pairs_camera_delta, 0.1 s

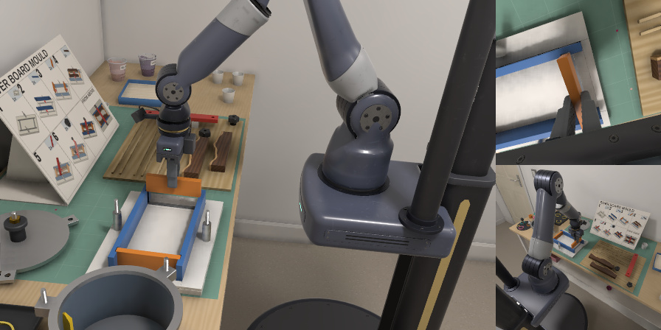R -164 33 1138, -8 86 50, 10 -50 86, 11. Base. Camera 1501, 8 -86 -50

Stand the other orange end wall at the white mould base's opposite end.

position x=+0 y=+5 z=+2 grip=-11 | base forward=+0 left=+0 turn_left=+0.0
